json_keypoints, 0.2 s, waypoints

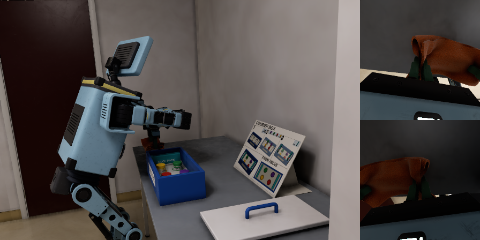R 366 101 90, 3 13 -99, -25 -96 -13, 9. L 411 270 93, -3 -12 -99, -26 -96 13, 8. Base. Camera -360 -1501 591, 49 85 -19, 86 -51 -6
{"right": {"points": [362.6, 85.7, 209.0, 369.8, 115.3, 92.1, 362.6, 87.6, 88.2]}, "left": {"points": [414.3, 284.5, 211.6, 407.0, 256.1, 94.4, 414.3, 283.0, 90.8]}, "base": [0.0, 0.0, 0.000]}

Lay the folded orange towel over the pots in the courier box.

{"right": {"points": [363.5, 83.6, 255.9, 369.7, 110.2, 138.5, 363.6, 86.8, 135.4]}, "left": {"points": [415.4, 281.9, 258.5, 408.3, 255.4, 141.0, 414.5, 278.6, 137.9]}, "base": [0.1, -0.1, 0.000]}
